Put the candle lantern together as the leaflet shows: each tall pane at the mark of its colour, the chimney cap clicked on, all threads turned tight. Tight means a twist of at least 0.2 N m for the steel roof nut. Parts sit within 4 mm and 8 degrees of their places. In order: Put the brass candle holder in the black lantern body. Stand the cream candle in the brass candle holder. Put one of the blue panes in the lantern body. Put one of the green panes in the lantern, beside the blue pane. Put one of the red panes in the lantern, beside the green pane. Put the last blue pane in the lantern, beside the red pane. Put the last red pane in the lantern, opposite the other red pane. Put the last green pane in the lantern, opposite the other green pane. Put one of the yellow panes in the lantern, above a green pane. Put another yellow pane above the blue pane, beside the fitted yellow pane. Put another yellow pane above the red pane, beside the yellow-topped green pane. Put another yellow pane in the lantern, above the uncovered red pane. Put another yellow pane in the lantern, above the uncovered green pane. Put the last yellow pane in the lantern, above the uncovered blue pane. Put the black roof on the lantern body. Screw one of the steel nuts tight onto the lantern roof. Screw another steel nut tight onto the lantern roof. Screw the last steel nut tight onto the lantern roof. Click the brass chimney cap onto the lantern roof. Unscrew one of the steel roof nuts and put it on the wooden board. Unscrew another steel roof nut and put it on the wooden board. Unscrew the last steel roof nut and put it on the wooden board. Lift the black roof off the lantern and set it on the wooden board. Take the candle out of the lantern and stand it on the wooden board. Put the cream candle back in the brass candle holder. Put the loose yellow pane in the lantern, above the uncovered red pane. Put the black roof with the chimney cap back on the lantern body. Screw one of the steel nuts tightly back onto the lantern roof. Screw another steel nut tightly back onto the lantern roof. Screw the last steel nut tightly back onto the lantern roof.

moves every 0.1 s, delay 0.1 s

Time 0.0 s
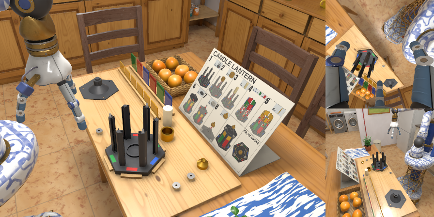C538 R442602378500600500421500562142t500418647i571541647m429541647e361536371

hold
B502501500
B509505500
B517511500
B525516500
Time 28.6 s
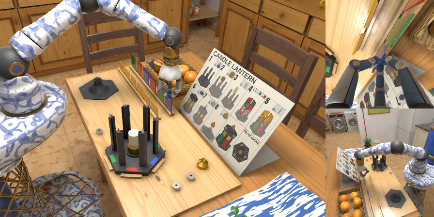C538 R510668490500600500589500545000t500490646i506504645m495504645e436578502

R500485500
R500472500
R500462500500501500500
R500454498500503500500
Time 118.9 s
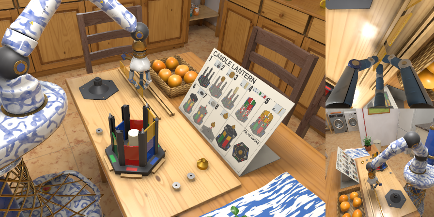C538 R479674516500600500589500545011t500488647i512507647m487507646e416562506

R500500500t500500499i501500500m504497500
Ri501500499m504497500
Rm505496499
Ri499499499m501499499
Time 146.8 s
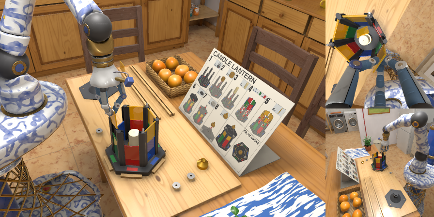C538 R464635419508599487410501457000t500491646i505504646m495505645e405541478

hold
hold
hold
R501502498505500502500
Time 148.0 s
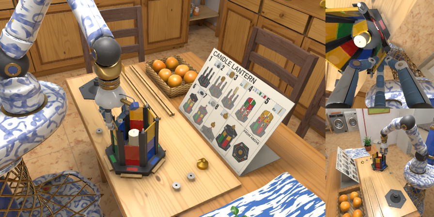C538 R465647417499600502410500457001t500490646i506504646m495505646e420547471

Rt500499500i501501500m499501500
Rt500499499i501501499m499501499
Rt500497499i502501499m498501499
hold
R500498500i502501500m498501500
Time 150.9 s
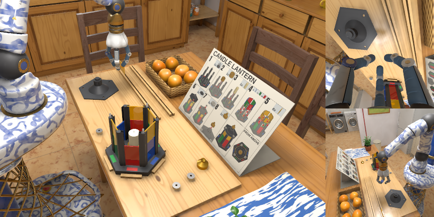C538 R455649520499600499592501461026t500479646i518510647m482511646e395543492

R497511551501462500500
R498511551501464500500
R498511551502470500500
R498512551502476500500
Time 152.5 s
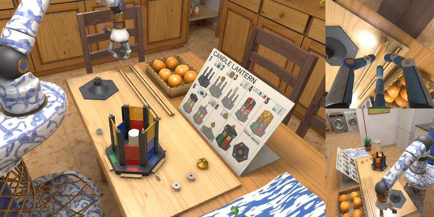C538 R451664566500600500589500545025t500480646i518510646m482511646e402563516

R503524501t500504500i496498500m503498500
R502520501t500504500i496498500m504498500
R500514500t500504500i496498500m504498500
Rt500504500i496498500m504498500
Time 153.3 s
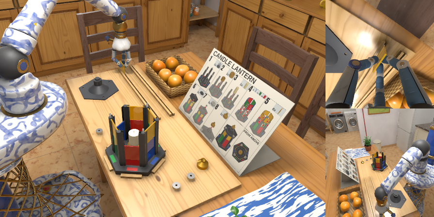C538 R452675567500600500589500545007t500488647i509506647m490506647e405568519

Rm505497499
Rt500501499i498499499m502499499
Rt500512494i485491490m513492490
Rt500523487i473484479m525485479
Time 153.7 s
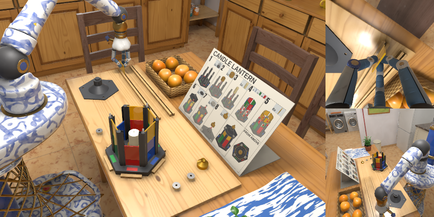C538 R452675566500600500589500545005t500486647i509505647m493505647e405568519

Rt500529481i467481469m531481469
R500498500t500527482
R500492500i469482471m530482471
R501484499
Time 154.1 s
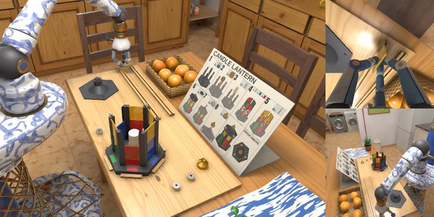C538 R452675566500600500589500545000t500490645i505504645m495504645e405568519

R501472495500499500500
R501462488500498500500
R502464473499494500500
R503471459499490501500
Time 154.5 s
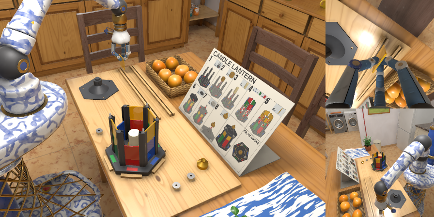C538 R453663564500600500589500546000t500490645i505504645m495504645e403561514

R504477452499484501500
R505481449498479501500
R504484450497476502500
R504485452497474503500
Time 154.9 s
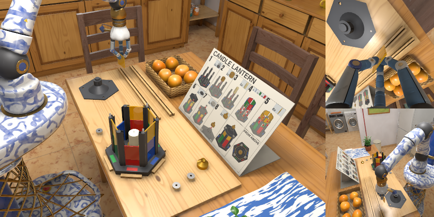C538 R455653544500600499575500566000t500490645i505504645m495504645e402549500

R505484452498474503500
R505484452498474503500
R504485452498473503500
R504485453498473503500
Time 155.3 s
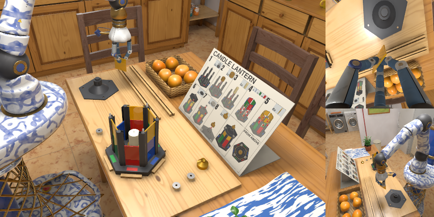C538 R458646523498600496544504589000t500490645i505504645m495504645e401542486

R504484452498474503500
R505485452498474503500
R505485452499474503500
R505484453499473503500
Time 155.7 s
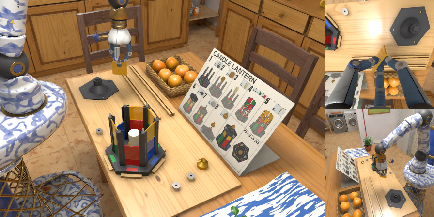C538 R460639501496600493505507600000t500490645i505504645m495504645e398538475

R504484452499473504500
R505485452499474504500
R505485452499474504500
R504485453499474504500
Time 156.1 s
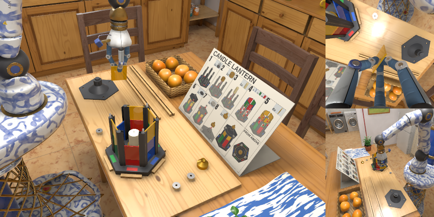C538 R462632480495599491465507594000t500490645i505504645m495504645e395536466

R505485452499474504500
R505485451499474504500
R505487450499477504500
R505490449499480503500
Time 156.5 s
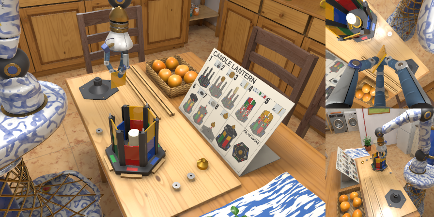C538 R465626459493599488431504573000t500490645i505504645m495504645e393535461

R505498452500485502500
R504506458500491502500
R502512474499496501500
R501514489499498500500
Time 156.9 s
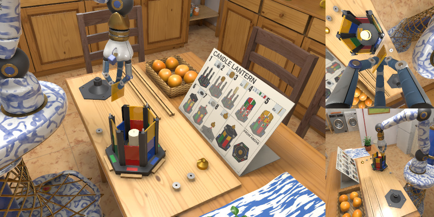C538 R467624438492599487417501555000t500490645i505504645m495504645e397536459

R500509497
hold
hold
hold
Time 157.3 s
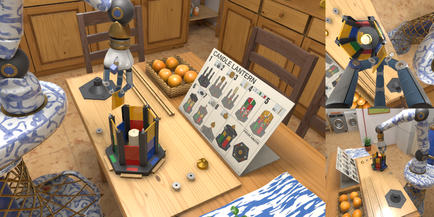C538 R468629435492599486416501554000t500490645i505504645m495504645e399536459

hold
R499501500
R498503500
R498504499
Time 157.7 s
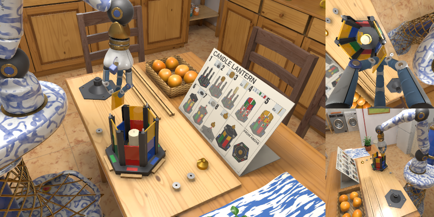C538 R467629435492599486416501554000t500490645i505504645m495504645e399536459

R499505499
R499505500
R499505501
R500505501
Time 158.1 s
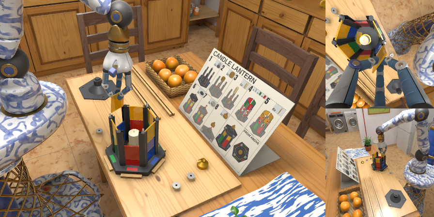C538 R467631435492599486416501554000t500490645i505504645m495504645e399537459

R501505501
R502505502
R501505501
R500505500
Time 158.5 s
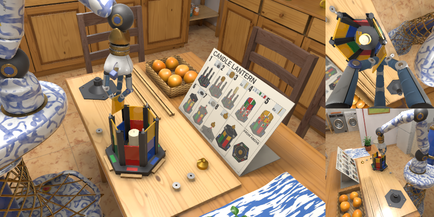C538 R467634435492599486416501554000t500490645i505504645m495504645e401537460

R499504499
hold
R500501500
hold
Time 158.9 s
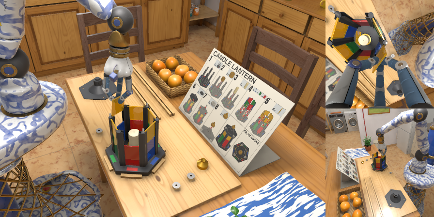C538 R467635435493599486416501554000t500490645i505504645m495504645e401537460

hold
R499501498504500497500
R497504496508501495500
R497508495509501495500
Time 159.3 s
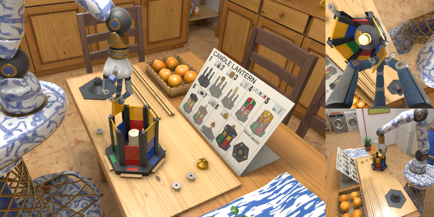C538 R467636435495599490416501554000t500490645i505504645m495504645e401537459

R498512495508501496500
R498517497505501497500
R499521499t500520488i476485480m524485480
R500519500t500507496i491495494m509494494e512504505
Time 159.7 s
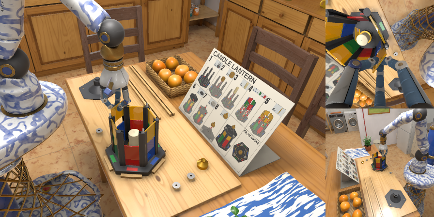C538 R466642433500600500416500555000t500490645i505504645m495504645e401537457

R500515500t500499500i500501500m499500500
R499508500t500499500i501501500m499501500
Rt500499500i501501500m499501500
Rt500499499i501500499m499501499
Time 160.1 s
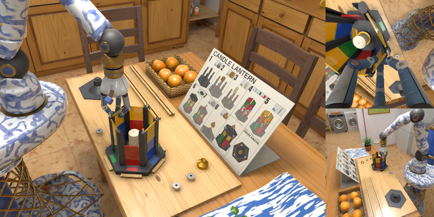C538 R466648433500600500416500555004t500487646i507506646m493505646e405538458

Rt500498499i501500499m499500499
hold
R500498500t500498500i502501500m498501500
R500493500t500492501i509505501m490505501
R500485501t500486501i515508501m485508501
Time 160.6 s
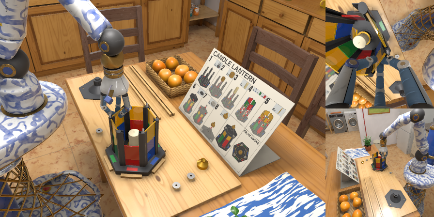C538 R466648433500600500416500555007t500485645i508506645m492506645e405538458

R499473504t500482501i518510501m482510501
R497465509t500485501i516509501m484509501
R491474524500503501500
R486488539500506501500t500497500
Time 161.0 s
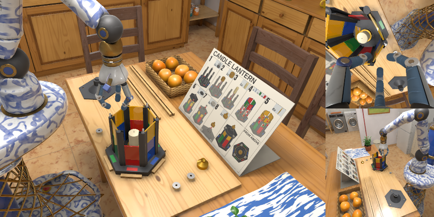C538 R465637435500600500416501555045t500467647i525515646m475515646e397536457

R483500547500510500500
R482508548500513500500
R482513548501514501500i501500500m499500500
R482515548501515501500
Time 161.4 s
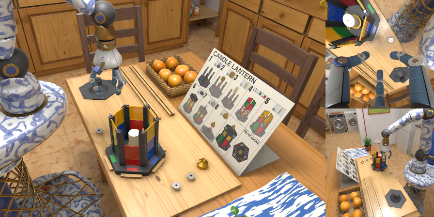C538 R458635454501600499425501566055t500465647i530518647m470518647e387534457

R481516548501516500500
R481516548501516500500
R482516547501516500500
R482517547501516500500
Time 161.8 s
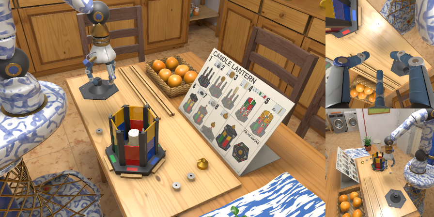C538 R449642475500600499443501582056t500465647i531518647m469518647e385534459

R482517547501516500500
R482516547501516500500
R483516547501516500500
R482516547501515500500
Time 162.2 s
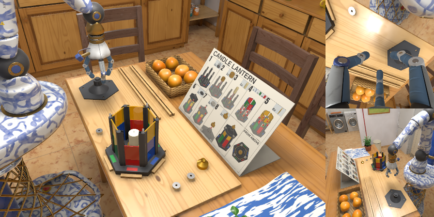C538 R441650496501600499465501594056t500465647i531518647m469518647e388534465

R482516548501514500500
R483517547501513500500
R485519543501510500500
R487520536501506500500
